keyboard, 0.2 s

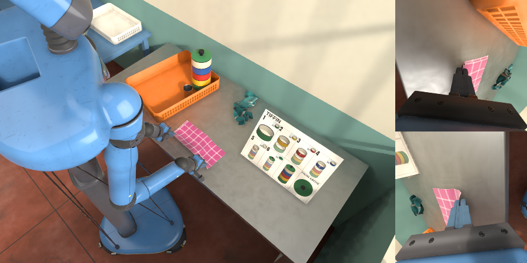R 25 1270 689, 47 77 44, -57 64 -52, 2. L -157 1268 888, 47 77 43, 57 -64 52, 2. Base. Camera 1298, 0 81 58, 100 1 0

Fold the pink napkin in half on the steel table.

R> r1 z28 L> a1 z28
